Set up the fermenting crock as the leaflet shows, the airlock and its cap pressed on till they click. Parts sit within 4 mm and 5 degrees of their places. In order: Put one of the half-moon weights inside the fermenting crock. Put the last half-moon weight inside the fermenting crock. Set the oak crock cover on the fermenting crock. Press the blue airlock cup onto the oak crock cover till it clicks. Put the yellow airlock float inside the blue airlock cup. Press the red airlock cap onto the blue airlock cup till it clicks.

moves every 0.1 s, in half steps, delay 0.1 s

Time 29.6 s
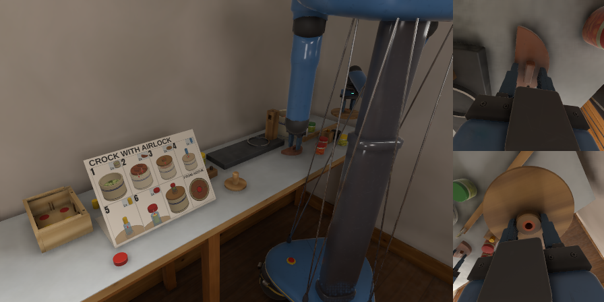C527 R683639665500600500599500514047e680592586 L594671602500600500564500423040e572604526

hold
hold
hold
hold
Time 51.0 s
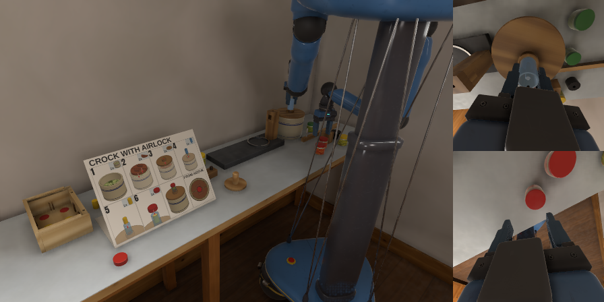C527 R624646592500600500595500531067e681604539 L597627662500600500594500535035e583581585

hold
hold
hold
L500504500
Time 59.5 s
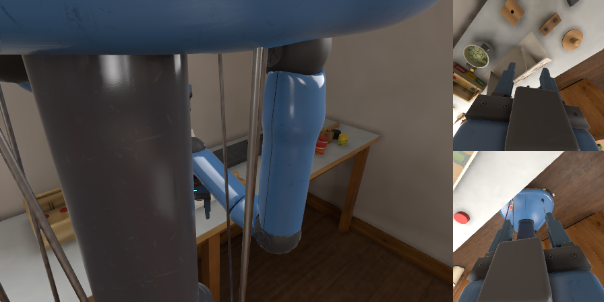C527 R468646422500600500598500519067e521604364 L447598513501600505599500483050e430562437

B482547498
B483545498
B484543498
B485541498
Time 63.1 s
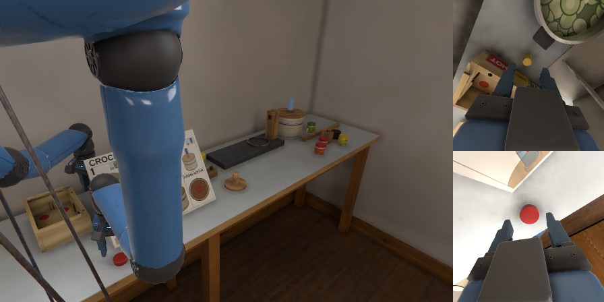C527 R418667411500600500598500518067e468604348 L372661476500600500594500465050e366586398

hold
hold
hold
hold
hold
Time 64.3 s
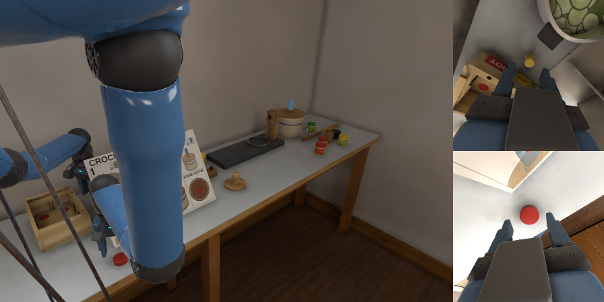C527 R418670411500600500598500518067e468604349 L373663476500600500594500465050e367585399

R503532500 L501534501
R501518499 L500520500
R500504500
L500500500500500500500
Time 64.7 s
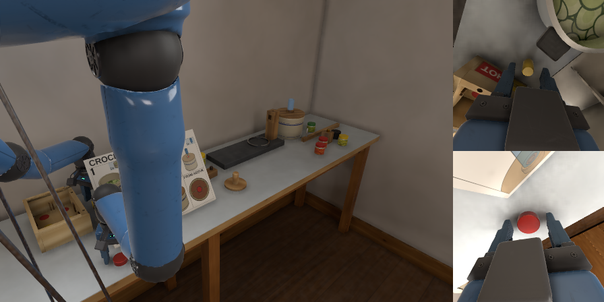C527 R419675411500600500598500518067e467604349 L373669476500600500594500465050e367584401

R500500500501500499463 L500498500500500500469
hold
R500500500500500500500 L500500500
R500500500 L500502500
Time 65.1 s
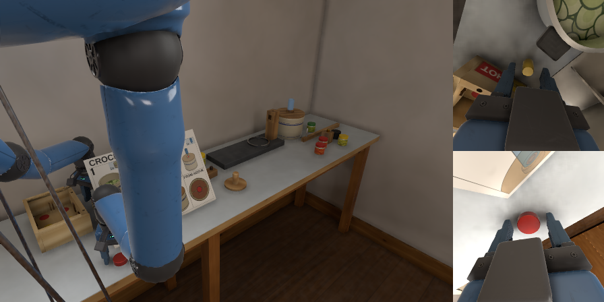C527 R419675411500600500598500518057e467604349 L373669476500600500594500465050e367584401

hold
hold
hold
hold
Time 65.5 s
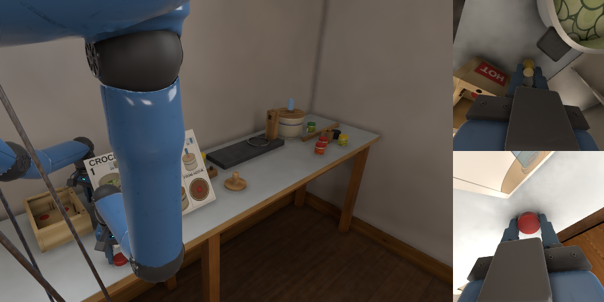C527 R419675411500600500598500518043e467604349 L373669476500600500594500465022e367584401

L500498500500500500496
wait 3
R500470500 L500468500
R500442500 L503434503
R501428510 L511418506499500501500
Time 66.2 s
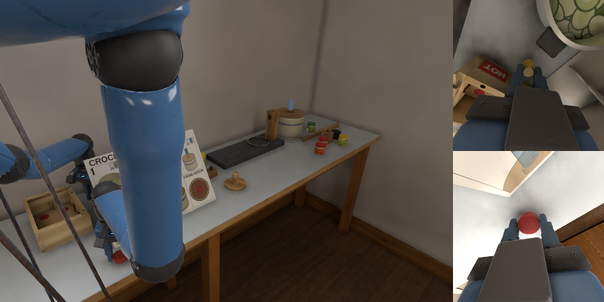C527 R419667412500600500598500518043e468604348 L374660477500600500594500465022e367586399

R503422521 L522410513
R505422541 L534408523
R506426558 L546410531
R514430567500500500500 L551410533
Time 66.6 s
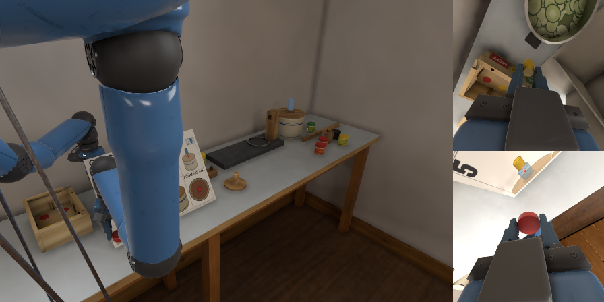C527 R420652420500600500598500518043e464603354 L381642481499600500594500465022e370582402

R526438571 L549410534
R543450569503500500500 L549410534
R556458568506500500500 L552410531
R563464567506500500500 L551410530
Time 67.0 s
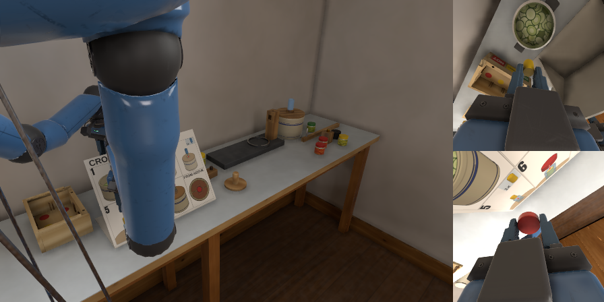C527 R430639438499600503598501518043e461602364 L393619490499600500594500465022e376573412

R565468568506500500500 L551408533
R565470568507500499500 L549408534
R565470568507500499500 L549412531
R565470568506500500500 L541426525
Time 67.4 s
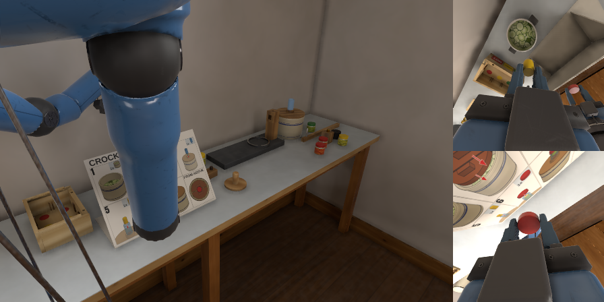C527 R445632453498600507598500518043e463599373 L404600497499600500594500465022e383558421

R563470565506500500500 L531442520
R553474554 L518466511
R542480541504500499500 L505488503
R523488523
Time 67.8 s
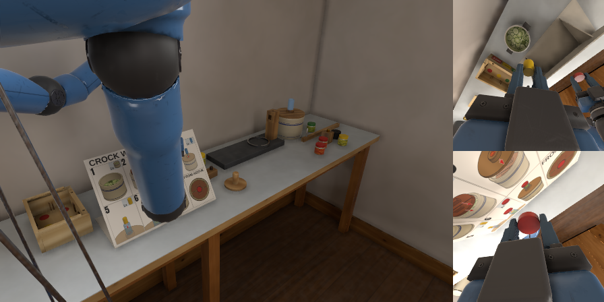C527 R456628464498600510598500518043e465596383 L408594499499600499594500465022e386550424

hold
hold
hold
hold
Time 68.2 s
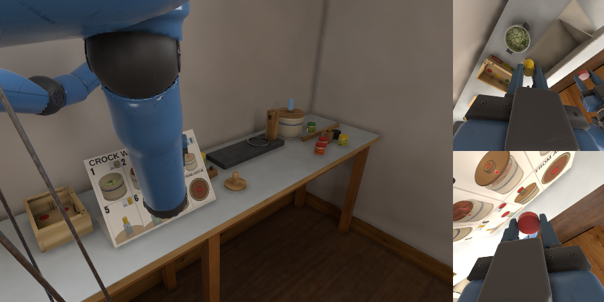C527 R456627464499599510598499518043e465596383 L407594499500600500594500465022e386550424

R500500500
B501498500
B502494501
B504488502
B506482503
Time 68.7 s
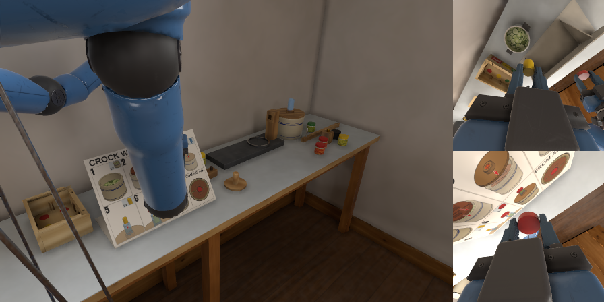C527 R457627465499599510598499518043e468596384 L408594500500600500594500465022e388550425

B508476504
B510470505
B511465506
B513460507
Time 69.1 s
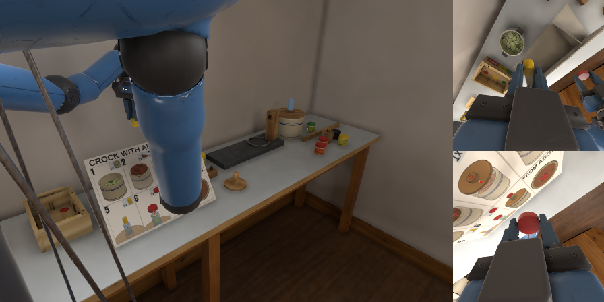C527 R468627470499599510598499520043e480596389 L419594504500600500594500466022e399550429

B515455508
B517451509
B518447510
B519444510
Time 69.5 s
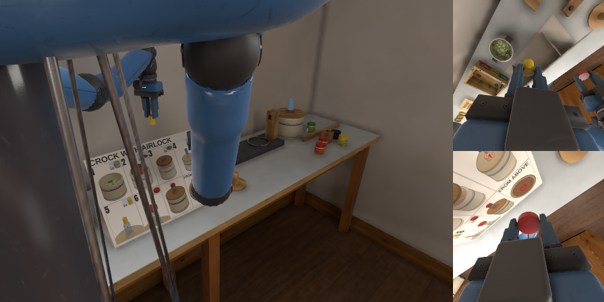C527 R486627479498599510597499523043e499596399 L436594512500600500595500469022e418550436

B520441511
B521438511
B522435512
B522434512
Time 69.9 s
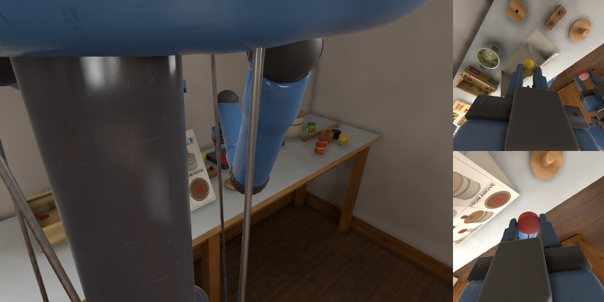C527 R508627491498599510597499526043e524596411 L457594522500600500596500472022e441550446

B523433512
B523432512
B523432512
B522434512
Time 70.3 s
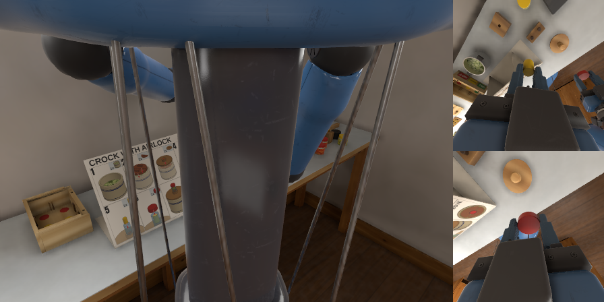C527 R529627504497599510596500529043e551596426 L477594533500600500597500475022e467550457

B522435512
B522437511
B521439511
B520441510
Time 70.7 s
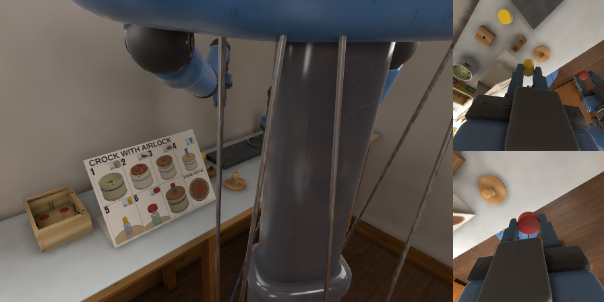C527 R551627518497599510595500533043e575596441 L498594546500600500598500479022e490550469

B518444510
B517448509
B516453509
B515457508
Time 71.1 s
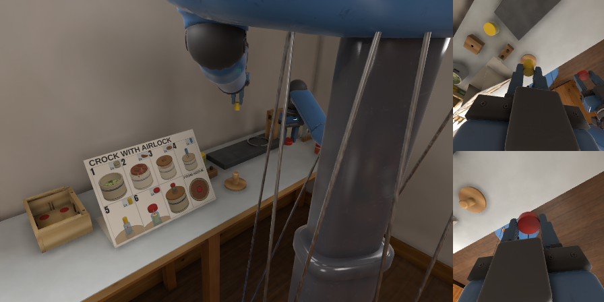C527 R570628531497599510594500535043e595596454 L516594557499600499598500482022e509550480

B513462507
B511467506
B509472505
B507477504
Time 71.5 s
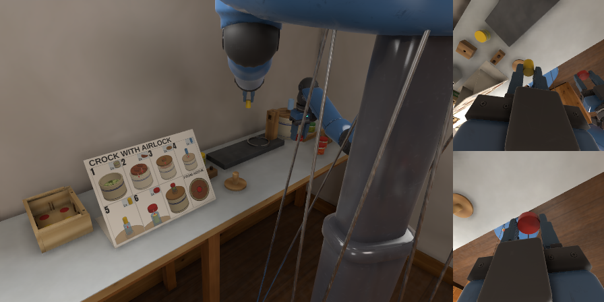C527 R583628541496599509593500538043e608596463 L528594565500600499599500484022e521550487

B505484503
B503490502
hold
B502498500
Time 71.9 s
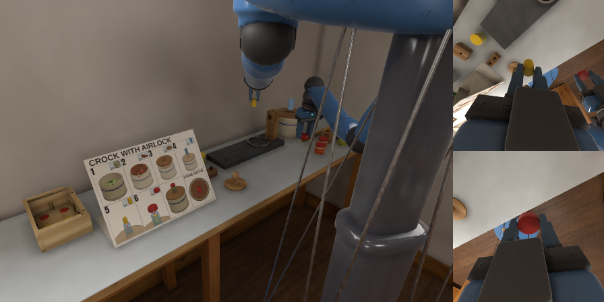C527 R586628543496599510592500538043e612596466 L532594568499600499599500485022e526550489

B504497500
B506494501
B509491501
B512488500
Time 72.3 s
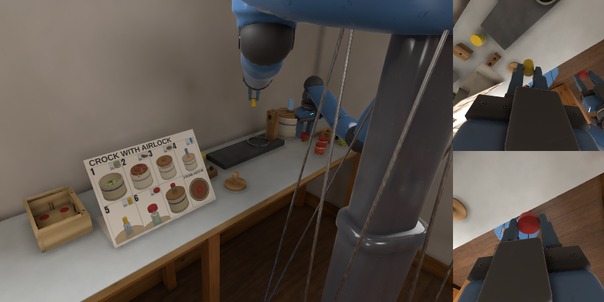C527 R587627545497599510592499538043e614596469 L532594570500600500599500485022e527550492

B514485501
B516483502
B518482502
B520480501
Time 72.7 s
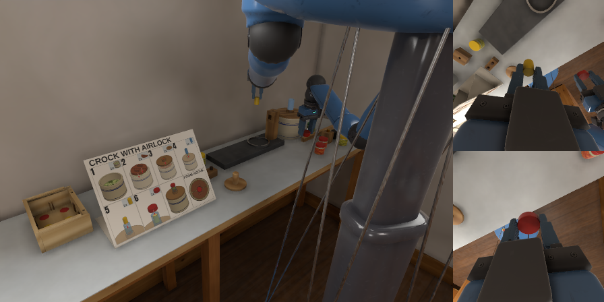C527 R592627553496599510592500539043e619596478 L537594577500600500599500485022e532550500

B522478502
B525476502
B526475502
B527473502
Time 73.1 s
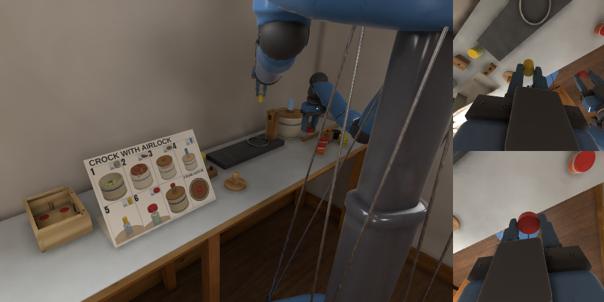C527 R599627567496599510592499539043e626596490 L544594591500600500599500486022e539550513

B529471503
B530470503
B531470503
B531469502
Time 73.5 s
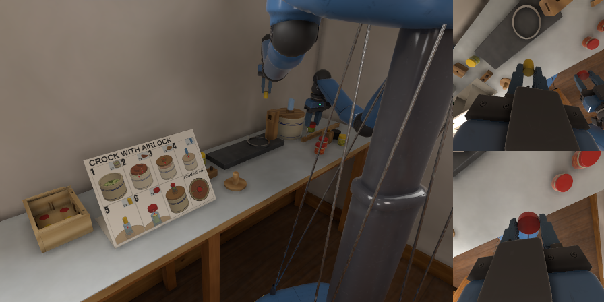C527 R607627581496599510592500540043e635596507 L551594604500600500599500487022e548550528

B532468502
B532468503
B532468503
B532468503
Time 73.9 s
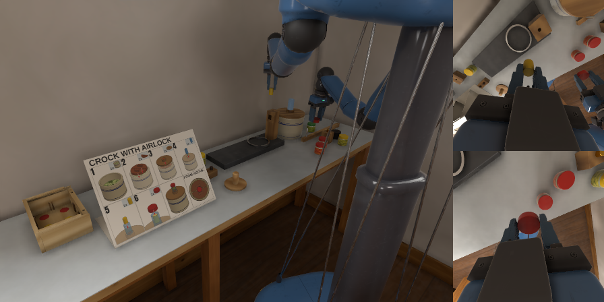C527 R616628599496599510591500541043e645596524 L560594622500600499599500488022e558550545

B532469503
B532469503
B531470502
B529471502
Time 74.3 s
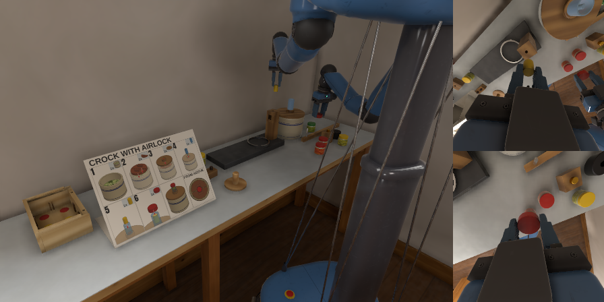C527 R625627616496599510591500541043e655596542 L569594638500600499599500488022e567550562

B528472502
B527473503
B525475503
B523477502
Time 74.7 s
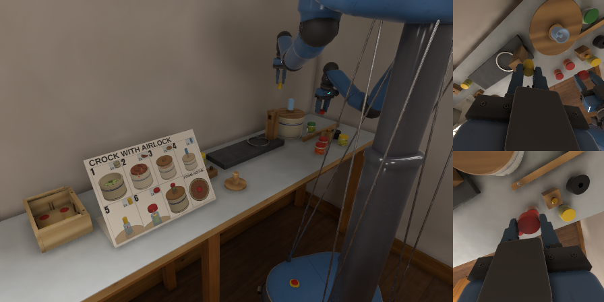C527 R632628631496599509591500542043e663596557 L577594653500600499599500489022e575550576

B522479501
B520480502
B518482502
B515485501
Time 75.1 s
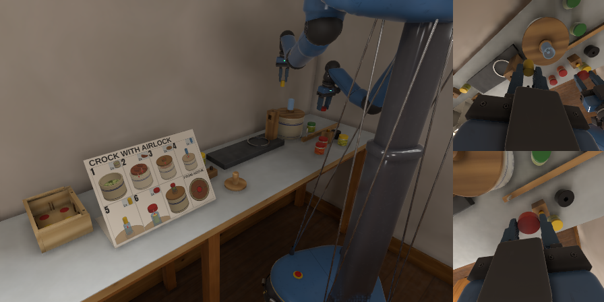C527 R638628643496599509590500543043e669596568 L582594665500600499599500490022e581550587

B513488501
B510490501
B508492501
B505495500
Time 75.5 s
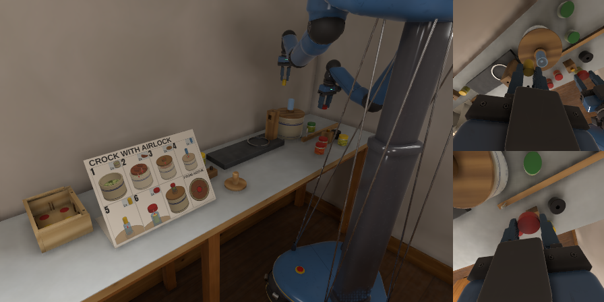C527 R641628649496599509590500543043e672596574 L585594671500600499599500490022e584550593

B502497500
hold
hold
hold
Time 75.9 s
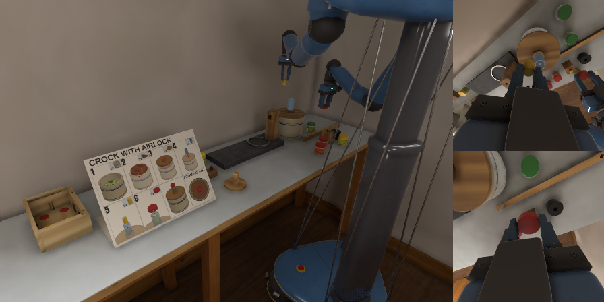C527 R642628650496599509590500543043e672596575 L586594672500600499599500490022e584550594

hold
hold
L502504499
L512518489
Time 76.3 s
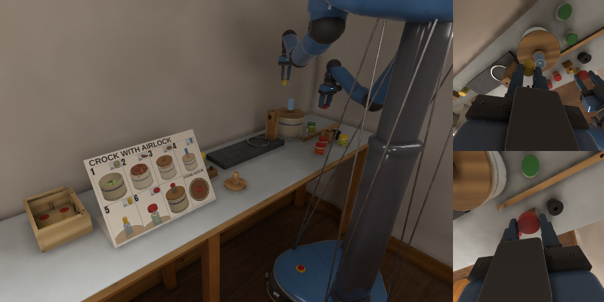C527 R642628650496599509590500543043e672596575 L586594672500600499599500490022e584550593

L526536476
L535552467
L539558462
L533552468
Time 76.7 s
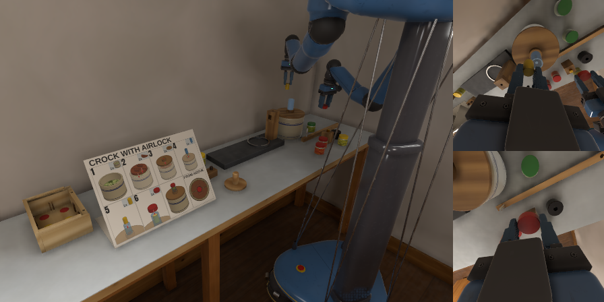C527 R642627650496599509590500543043e672596575 L593605665500600500599500490022e588561587

L526538476
L512520489
hold
hold
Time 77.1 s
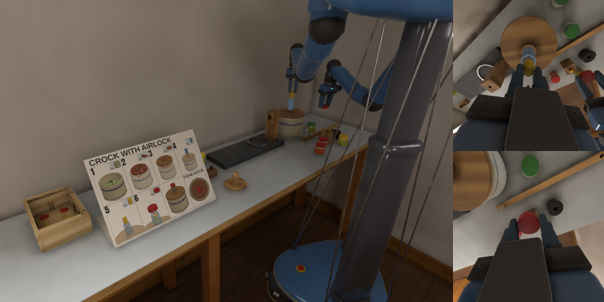C527 R642627650496599509590500543043e672596575 L597610662500600500599500490022e589566584

hold
L501498497
hold
L501506497502500499500
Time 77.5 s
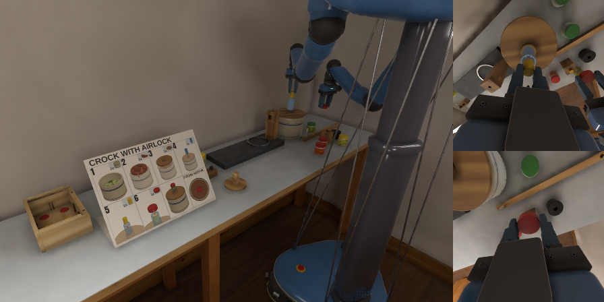C527 R642627650496599509590500543043e672596575 L597610662500600500599500490022e589566584

L500516496
L500522496
L499522498
L500520500
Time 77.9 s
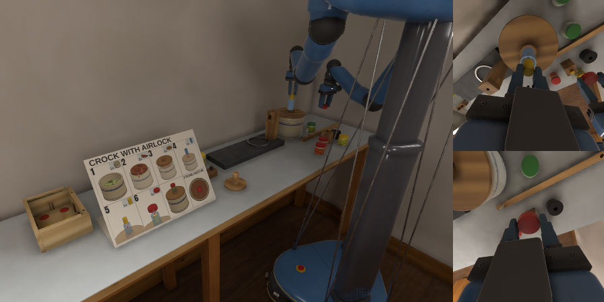C527 R642627650496599509590500543043e672596575 L597615662500600500599500490022e589568583

L500520500
L500520500
L499520498
L499514498
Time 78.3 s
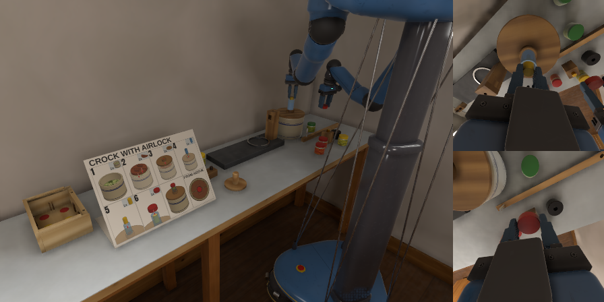C527 R642628650496599509590500543043e672596575 L597619662500600500599500490022e589568582

hold
L502500499
hold
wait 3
L497500499
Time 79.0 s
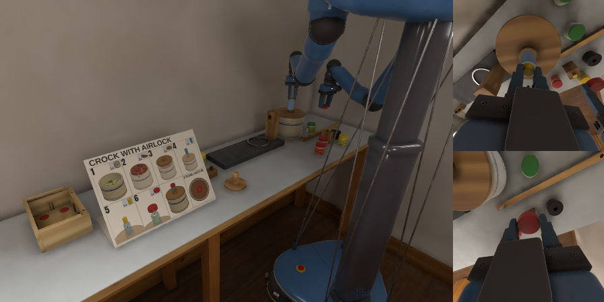C527 R642628650496599509590500543043e672596575 L597620662500600500599500490022e589569582

hold
hold
hold
L502498499500500500512
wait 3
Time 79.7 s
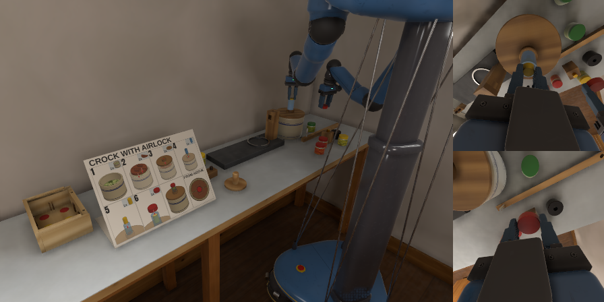C527 R642627650496599509590500543043e672596575 L597620661500600500599500490028e589569582

hold
hold
L499490494
L497470486
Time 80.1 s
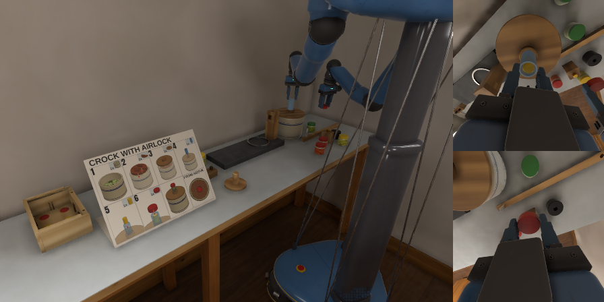C527 R642628650496599509590500543043e672596575 L596618661500600500599500490034e589569582

L495476467502500499500
L490508440
L486534422503500501500
L486542418503500501500
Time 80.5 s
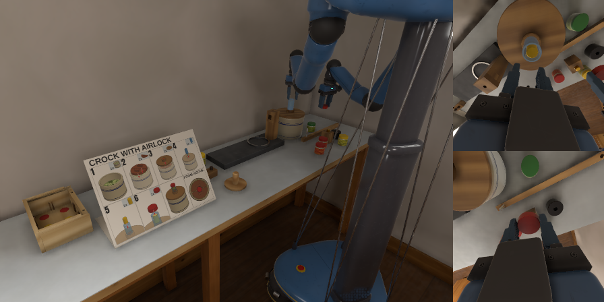C527 R642628650496599509590500543043e672596575 L594621647500600503599500490034e588581571

R482492500 L486542415502500499500
R455480505503500501500 L487540417502500499500
R428472509504500503500 L486540420502500499500
R411466509503500505500 L485540420502500499500
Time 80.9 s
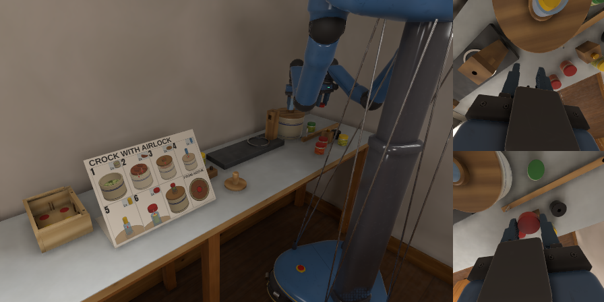C527 R633624651495599511590500543043e668594577 L592628631501600504600500490034e586594552

R403466513 L486536428
R403470520498500501500 L491530442501500502500
R404476528492500497500 L495518462
R408482535488500495500 L498508483500500500500
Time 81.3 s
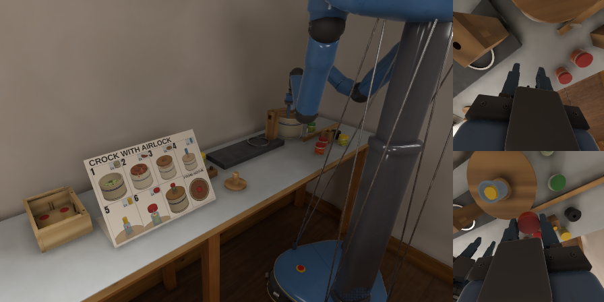C527 R609617656496600507590501543043e655584587 L590635618500600506600500490034e584600539

R420488536487500493500 L499502498
R435492531488500495500
R458494519492500497500
R484496508497500499500
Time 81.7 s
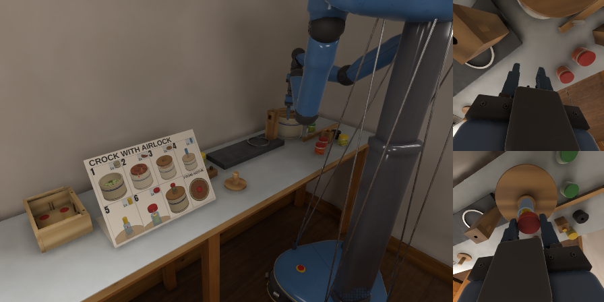C527 R596616662500600500590500543043e643568598 L589635618501600506600500490034e584600538

hold
hold
R502500499
hold
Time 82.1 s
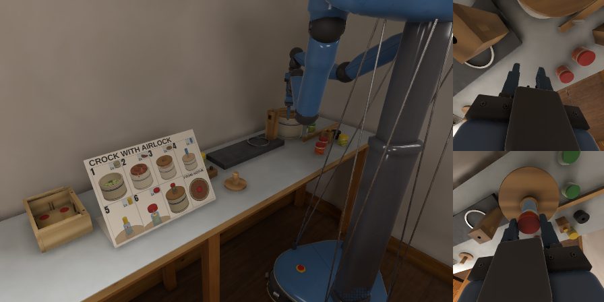C527 R596615662500600500590500543043e643568598 L590635618500600506600500490034e584600538

hold
R497502499 L498502501
hold
hold
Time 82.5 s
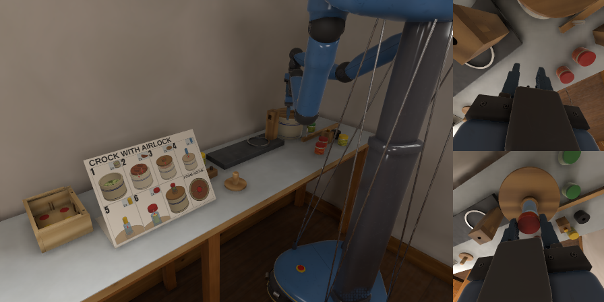C527 R596616662500600500590500543043e643568598 L589635618501600506600500490034e584600538

hold
R503512501
R505526502
R505528502
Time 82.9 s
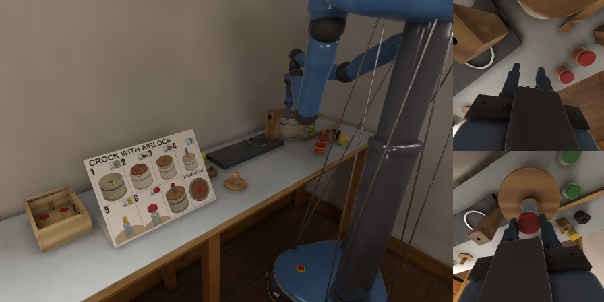C527 R597619662500600500590500543043e643568598 L589635618500600506600500490034e584600538

R503522501502500499500
R500512500
R499504498
hold
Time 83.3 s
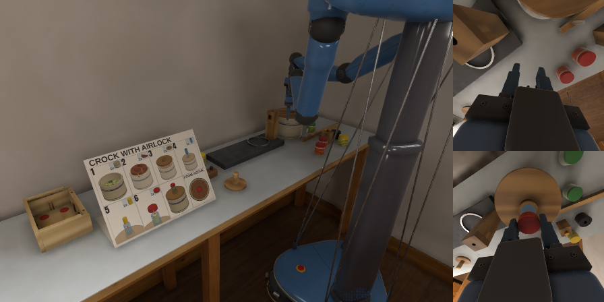C527 R597622662500600500590500543043e644568598 L589635618500600506600500490034e584600538

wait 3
R500498500
R502496499
hold
hold
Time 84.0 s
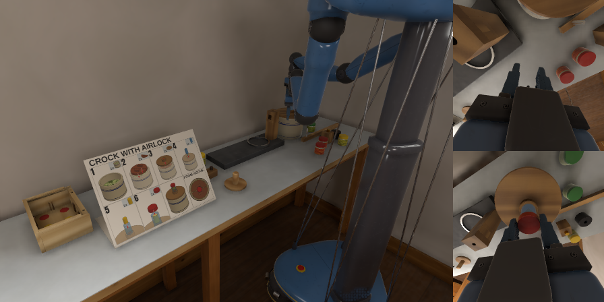C527 R597621662500600501590500543043e644569597 L589635618500600506600500490034e584600538

R500500500
hold
R500504500
R500512500
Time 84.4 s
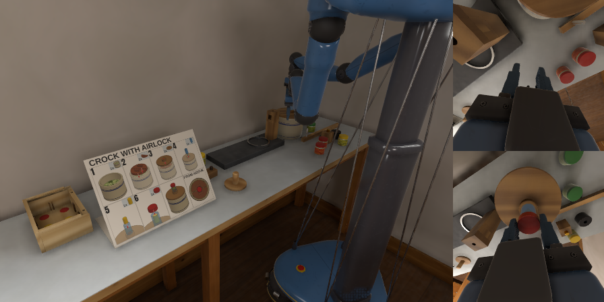C527 R597622662500600500590500543043e644569598 L589635618500600506600500490034e584600538

R502518499
R502528499
R502532499
R502530499
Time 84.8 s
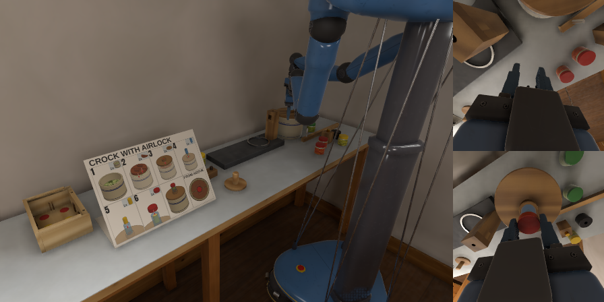C527 R597622662500600501590500543043e644568598 L590635617500600506600500490034e584600538

hold
hold
hold
R502518499
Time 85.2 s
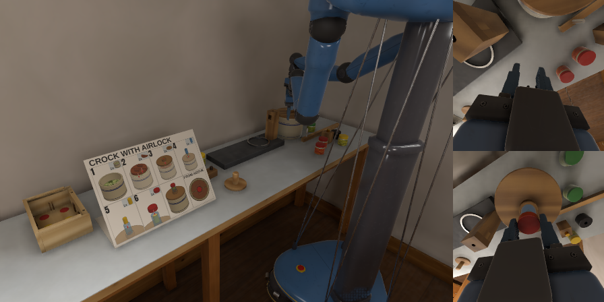C527 R597622662500600501590500543043e644568598 L590635617500600506600500490034e584600538

R502508499
R502496499
R502486499
hold
